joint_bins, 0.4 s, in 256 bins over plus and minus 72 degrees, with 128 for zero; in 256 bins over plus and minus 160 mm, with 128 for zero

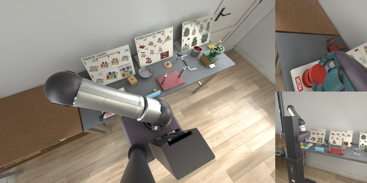R joints -62 57 -14 128 0 -41 18, 317 281 95, 1 -1 -100, 77 64 0, 52, tips 15 14 124, 24 81 126, 6 81 125, -10 42 56, -22 42 51. Torso joints 881. Base. Camera -2 132 905, 39 -17 -90, -40 -92 0

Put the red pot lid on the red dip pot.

130 131 129 127 127 126 129 96 130 144 120 126 120 126 128 120 125 128 128 128 128 128 128 128 128 128 128
